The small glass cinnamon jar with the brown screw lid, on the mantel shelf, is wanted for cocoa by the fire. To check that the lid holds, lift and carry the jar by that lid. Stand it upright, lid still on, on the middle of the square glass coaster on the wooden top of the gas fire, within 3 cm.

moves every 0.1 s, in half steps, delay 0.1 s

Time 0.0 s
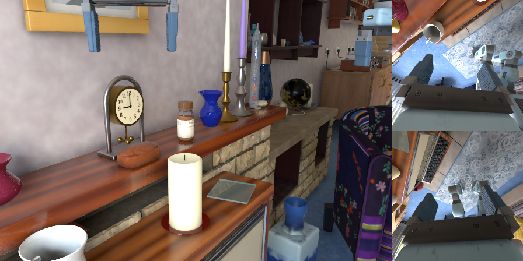C516 R602515427500600500599500515094e700480411 L478505367500600500599500515094e461486272

hold
L503502509504498501500
L508504524508494503500
L516508548513490506500
L522510569519486507500
L528514584521484510500
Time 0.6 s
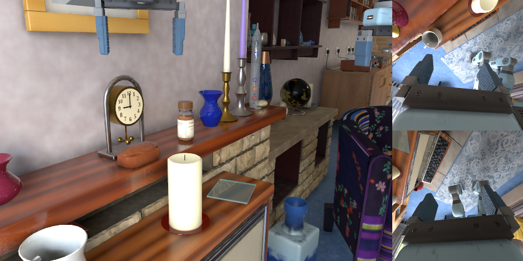C516 R602515427500600500599500515094e700480411 L481507375497600508598502520094e461483275

L529516597521484510500
L532518603523484510500
L532520603523484510500e510442581
L530520603523484508500e513452584
L530522605525484509500e523444589
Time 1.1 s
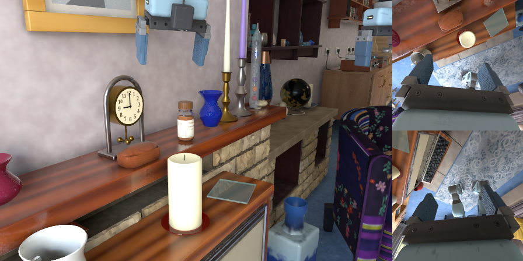C516 R602515427500600500599500515094e700480411 L489511402485595526593505536094e462466293

L528522605525484510500e530440593
L528522605523484510500e539438598
L524524604523482510500e545448601
L520528603525482510500e555452603
L517534599523484508500e557464600
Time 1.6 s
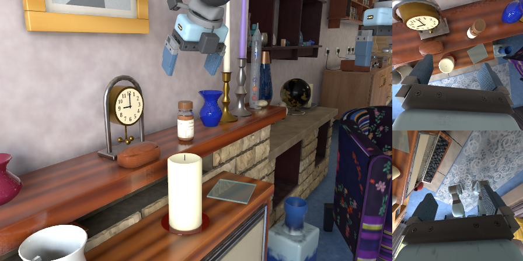C516 R602515427500600500599500515094e700480411 L497518430471586542585504552094e471451320

L512534594521486508500
L504536580517488507500
L497536562513492506500
L493528541
L494520523
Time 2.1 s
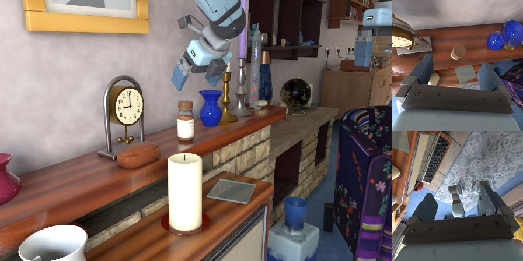C516 R602515427500600500599500515094e700480411 L499528451461577550579501561094e484448343

L496512511502500500500
hold
hold
L498500500
L493508507
L487520516
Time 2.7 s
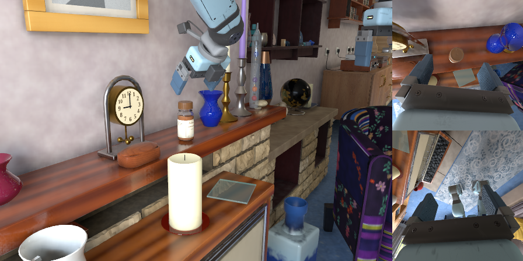C516 R602515427500600500599500515094e700480411 L498530454461577551579500561094e486450346

L483534525
L478542531500500500480
L479540527e523510532
L482530521500498500464e531492532
L489518514e524494525
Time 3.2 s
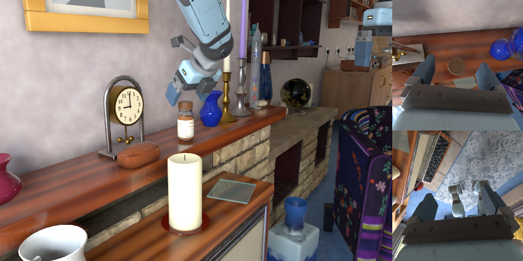C516 R602515427500600500599500515094e700480411 L493539460461577551579500561076e489454352

L494512509e516496515
L495508503e509496508
hold
L500498500
L500498500500500500460
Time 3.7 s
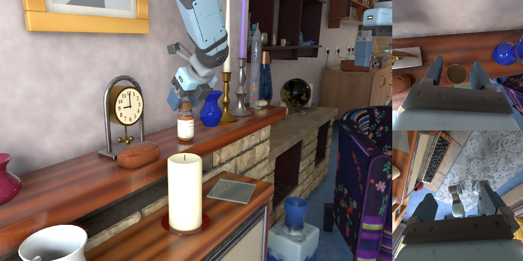C516 R602515427500600500599500515094e700480411 L491542463460577551579500562058e493453356

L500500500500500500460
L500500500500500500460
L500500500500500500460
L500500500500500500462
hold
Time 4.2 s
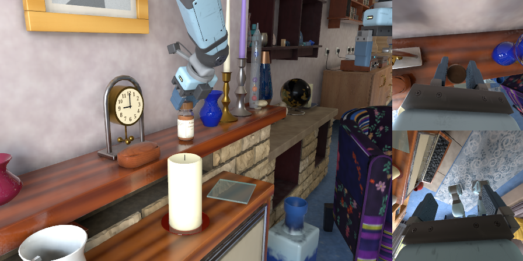C516 R602515427500600500599500515094e700480411 L491542463460577551579500562038e493453356

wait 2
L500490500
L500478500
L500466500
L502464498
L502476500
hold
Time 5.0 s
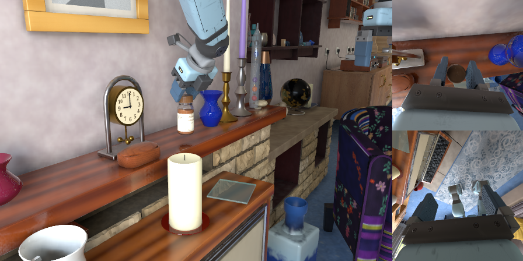C516 R602515427500600500599500515094e700480411 L491536463460577551579500562039e493450354

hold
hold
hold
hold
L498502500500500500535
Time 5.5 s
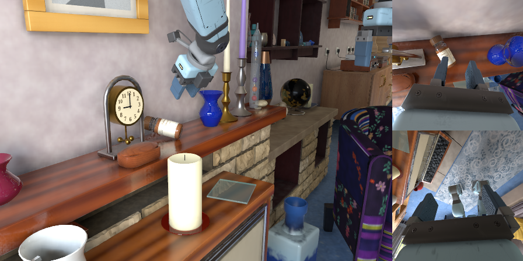C516 R602515427500600500599500515094e700480411 L491535463460577551579500562039e493450354

hold
L500500500
hold
hold
hold
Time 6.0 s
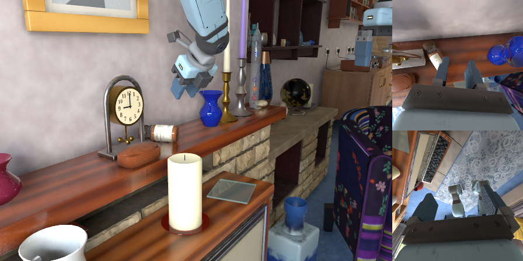C516 R602515427500600500599500515094e700480411 L491535463460577551579500562046e493450354

hold
hold
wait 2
L497498495500492500492
L494494491498484498500
L488490486499474496500
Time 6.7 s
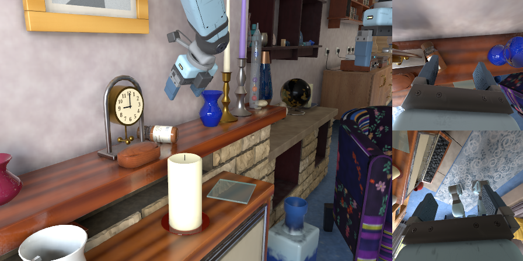C516 R602515427500600500599500515094e700480411 L491535462459577550577500564074e493449354

L485486481499466496500
L482484476496464497500
L482482476496464497500
L484484477497464495500
L485486479497464495500
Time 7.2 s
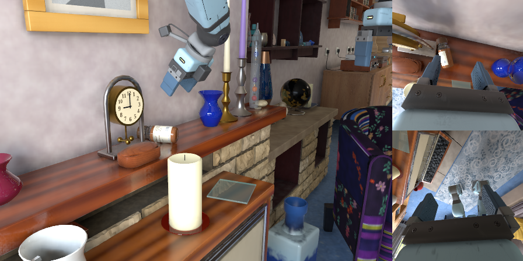C516 R602515427500600500599500515094e700480411 L487531457449579534555499584066e494447354

L487488483499464496500
L490492486498468498500
L494496491498478498500
L497498493498486498500
L498498498498492500500
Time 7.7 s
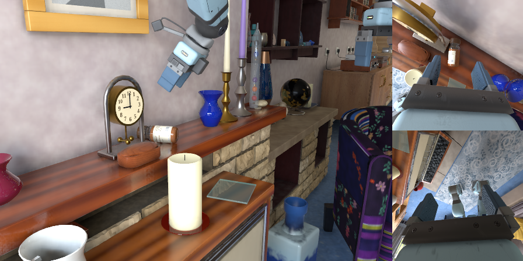C516 R602515427500600500599500515094e700480411 L484528452445582516527499596066e496446356

hold
L500500500
hold
hold
R500508500e500508500 L500508500e498508498
R500522500e500522500 L500522500e498522498
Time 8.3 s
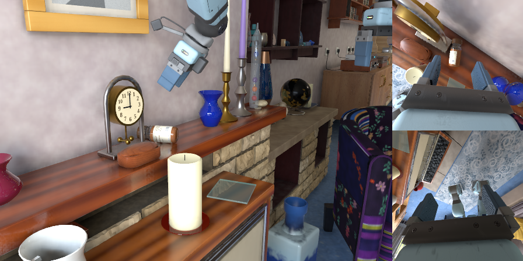C516 R602515427500600500599500515094e700480411 L483528452444582514524500597066e497446357

R500536500e500536500 L500538500e500534500
R500548502e502542500 L500548502e500542502
R500544500e500540500 L500544500e500540502
R500538500e500536500 L500538500e500536500
R500534500e500536500 L500534500e500534500
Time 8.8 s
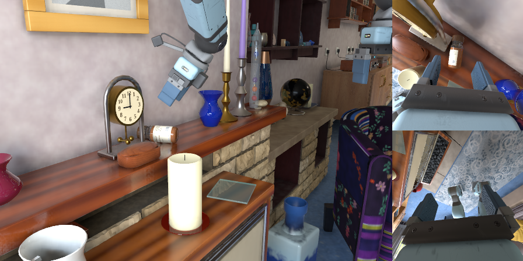C516 R602525427500600500599500515094e700489411 L483538452444582514524500597066e496456357

R500534500e500534500 L500532500e500532500
R500532500e500532500 L500532500e500532498
R500534500e500534500 L500534500e500536498
R500536500e500538500 L500536500e500538498
R500538500e500540500 L500538500e500538498
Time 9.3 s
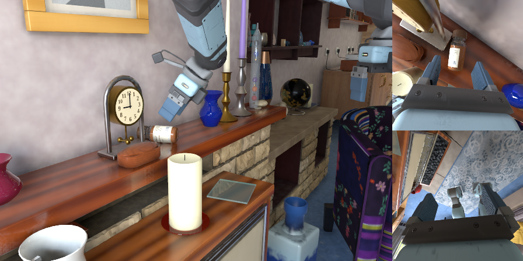C516 R602535427500600500599500515094e700499411 L483548452444582514524500597066e497465357

R500536500e500538500 L500536500e500538498
R500526500e500532500 L500526500e499534496
R500512500 L500512500
hold
hold
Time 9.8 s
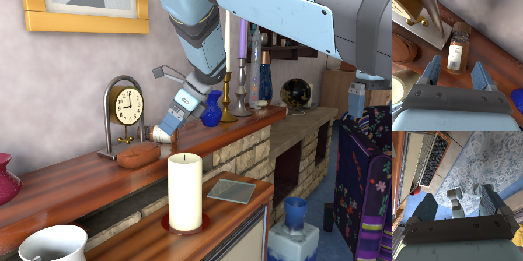C516 R602542427500600500599500515094e700507411 L483556452444582514524500597066e496474356

hold
hold
L496510501
L489518504
L485524505
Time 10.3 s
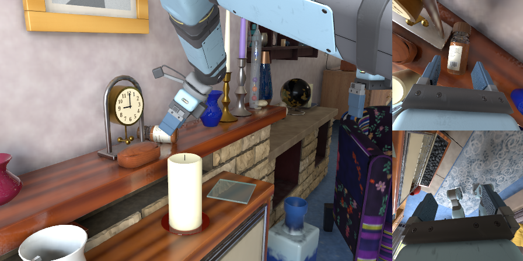C516 R602542427500600500599500515094e700507411 L483556452444582514524500597066e496474357

L483524505500500500497
L487520504
L491514503500500500497
L496506501500500500497
hold
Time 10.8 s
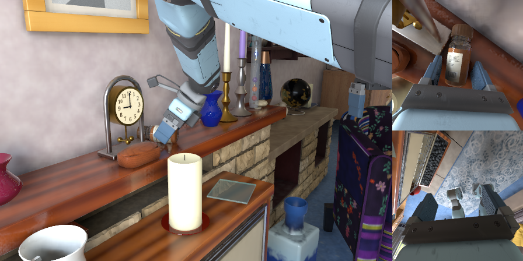C516 R602542427500600500599500515094e700507411 L479562453444582514524500597062e496478358

L502500500500500500497
hold
L500500500500500500497
hold
L500500500500500500497
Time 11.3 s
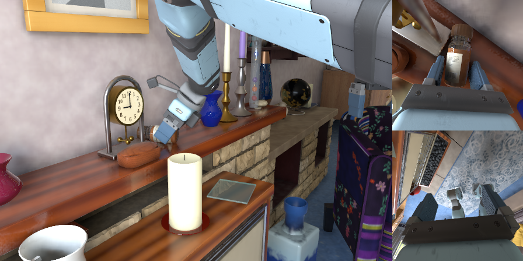C516 R602542427500600500599500515094e700507411 L479562454444582514524500597054e496478358

L500500500
L500500500500500500497
hold
L500500500500500500497
hold
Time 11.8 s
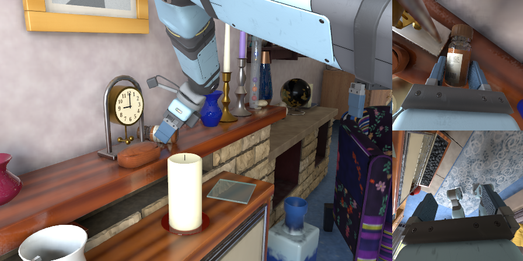C516 R602542427500600500599500515094e700507411 L479562453444582514524500597048e496478358

L500500500500500500497
hold
L500500500500500500497
hold
hold
L504500501500508500500
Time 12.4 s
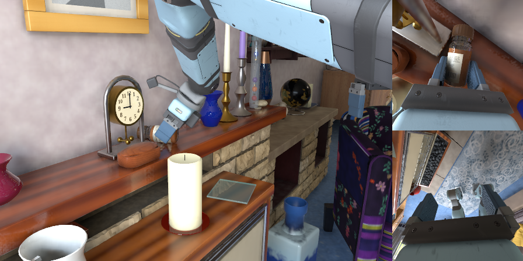C516 R602542427500600500599500515094e700507411 L479562453444582514524500597043e496478358

L508500501500518500500
L514500502502526500500
L520500504500532500500
L524502504500536500500
L526502505500536500500
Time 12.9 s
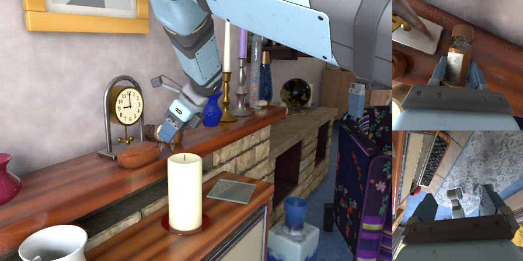C516 R602542427500600500599500515094e700507411 L483562454448582526545500589043e494477355

L524502504500534500500
L518502503500532498500
L512502502500524498500
L508502501500514500515
hold
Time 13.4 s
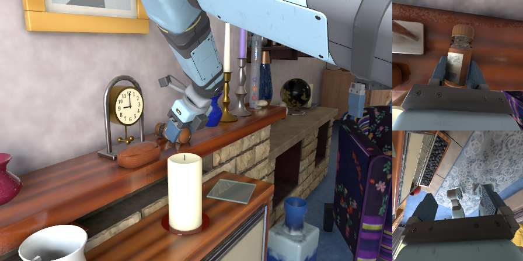C516 R602542427500600500599500515094e700507411 L488562455458582539568499573043e490476351

L502502500500502500500
hold
L498500502
L488500510
L478500520
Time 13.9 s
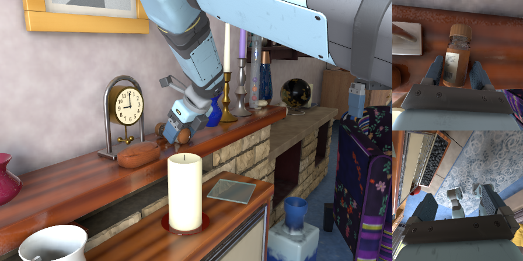C516 R602542427500600500599500515094e700507411 L488562455459582540569500572058e490476351

L466502532
L456502541
L458502539e519514528
L466500531500500500500e529498530
L478498520e526492523
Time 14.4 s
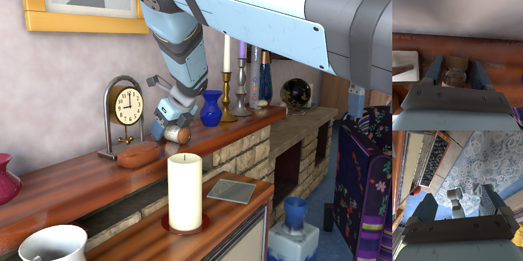C516 R602542427500600500599500515094e700507411 L478563465459582540569500572058e493481356

L485498514e520494516
L493500507
hold
hold
hold
L500500500500500500497
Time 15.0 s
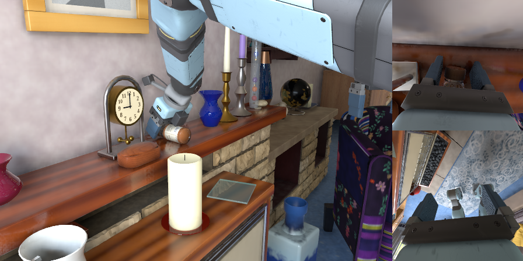C516 R602542427500600500599500515094e700507411 L475562467459582540569500572058e497480360

hold
hold
L500500500500500500497
hold
L500500500500500500497
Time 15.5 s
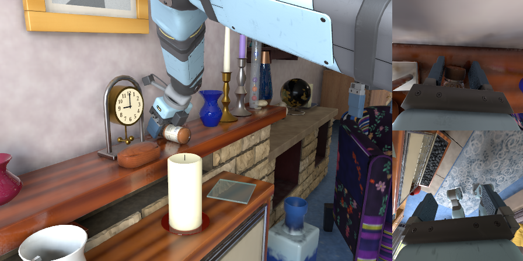C516 R602542427500600500599500515094e700507411 L475562467459582540569500572052e497480359

hold
L500500500500500500497
hold
L500500500500500500497
hold
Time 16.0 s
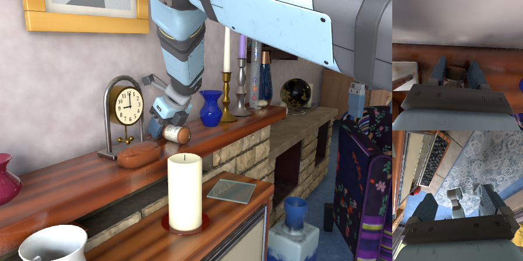C516 R602542427500600500599500515094e700507411 L475562467459582540569500572043e497480359

L500500500500500500497
hold
L500500500500500500497
hold
hold
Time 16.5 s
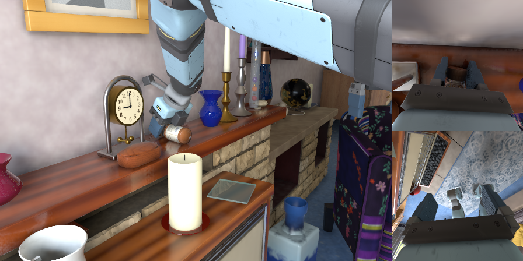C516 R602542427500600500599500515094e700507411 L475562467459582540569500572039e497480359

L500500500500500500496
L500500500500500500509
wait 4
L500494498
L503486496
L505476495
L510468492
L514462488
L517462485e490478478
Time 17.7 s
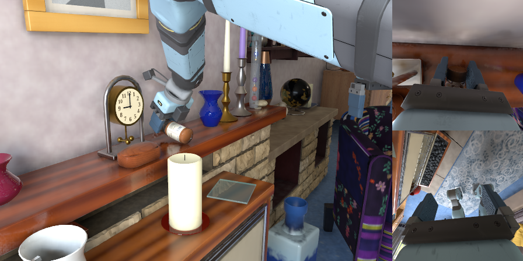C516 R602542427500600500599500515094e700507411 L477558466459582540569500572039e496476357

L519462483e482486474
L520464481e484484475
L522466480
L524466478
L524468478
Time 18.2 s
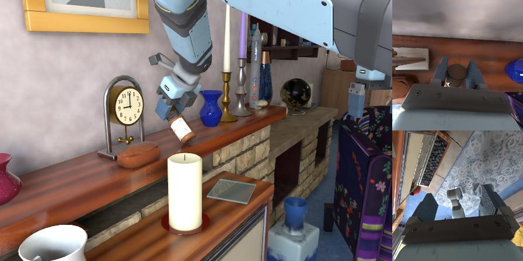C516 R602542427500600500599500515094e700507411 L482548461459582540569500572039e493470351

L522472478
L520478481
L515482486
L512486492
L507492493
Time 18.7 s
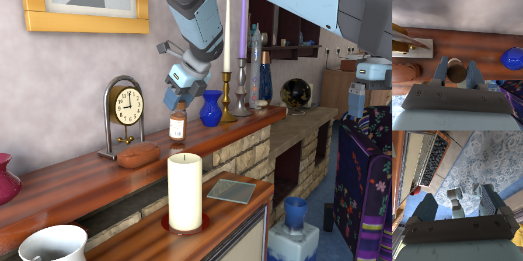C516 R602542427500600500599500515094e700507411 L487541456459582540569500572039e493464346

L505496497
hold
hold
L500498500500500500490
L502498500
L514496500e494508499
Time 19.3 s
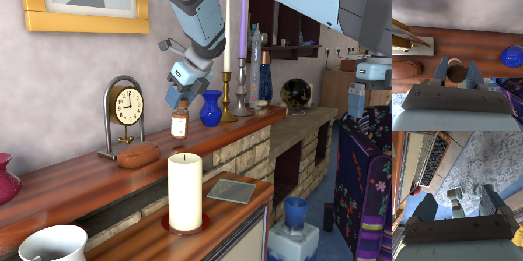C516 R602542427500600500599500515094e700507411 L488540455459582540569500572039e493464345

L530492501498500498500e492514501
L551490501496500497500e503502507
L571490501497500495500
L591494500497500495500e519496520
L602504500497500495500e518508526
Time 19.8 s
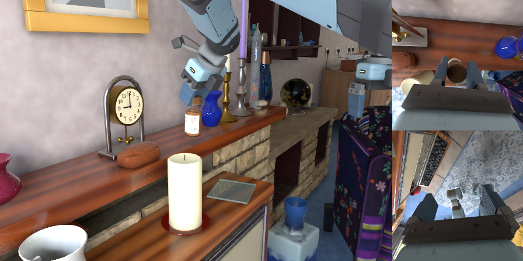C516 R602542427500600500599500515094e700507411 L499538455461584538569500572038e493464347

L593528500e523512532
L579552500496500497500
L553566501
L526568503498500498500e503538527
L508560503e493542517
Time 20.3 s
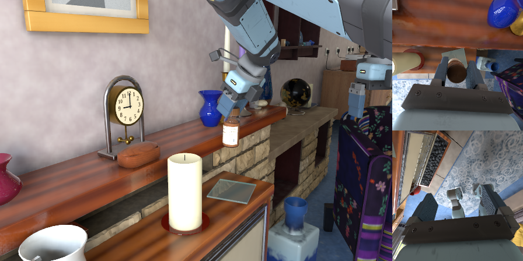C516 R602542427500600500599500515094e700507411 L522548455463586536569500572038e500467356

L500548502e496532513
L500532502e499518508
L500518502e499512506
L500508500
hold
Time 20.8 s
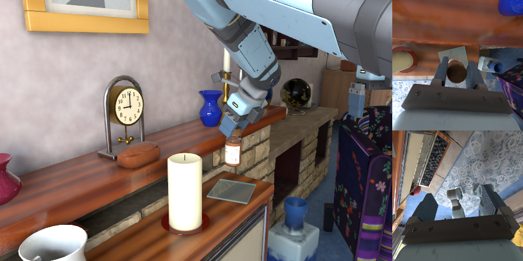C516 R602542427500600500599500515094e700507411 L523559456463586536569500572038e499475359

hold
hold
R500504500 L500504500
R500516500e500518500 L500518500e500518500
R500534500e500536500 L500534500e500534498
R500548500e500546500 L500546500e500544500
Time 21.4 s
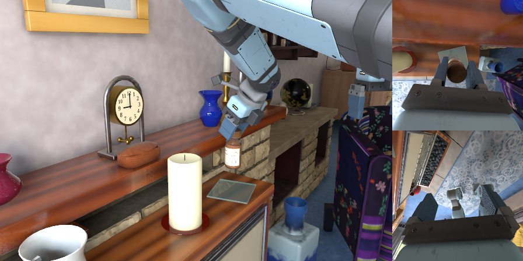C516 R602544427500600500599500515094e700509411 L523562456463586536569499572038e499477360

R500550500e502544500 L500548500e500544502
R500542500e500540500 L500542500e500542500
R500538500e500540500 L500538500e500540498
R500532500e500538500 L500530500e499538496
R500518500e500524500 L502516500e499524496
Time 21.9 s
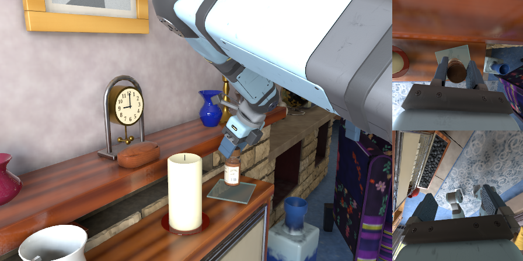C516 R602557427500600500599500515094e700521411 L523574456463586536569499572038e499489360

Le498506498
hold
hold
hold
hold
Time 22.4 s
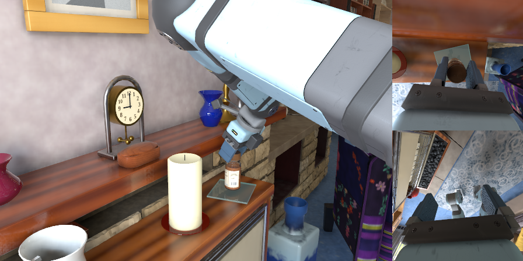C516 R602559427500600500599500515094e700524411 L523576456463586536569499572038e499492360

hold
L500502500
L500508500
L500510500
L500510500
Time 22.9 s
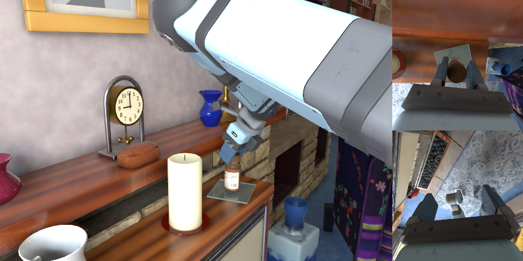C516 R602559427500600500599500515094e700524411 L523578456463586535569500572038e499493360

L500510500
L500514498
L500500500
hold
hold
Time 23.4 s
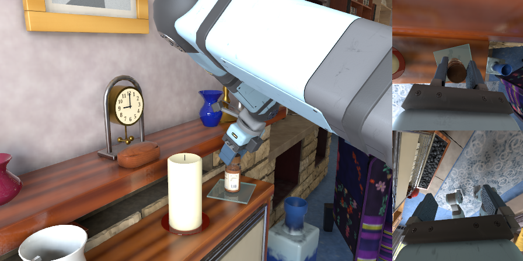C516 R602559427500600500599500515094e700524411 L523578456463586536569500572038e499493360

hold
hold
hold
L500500500500500500518
hold
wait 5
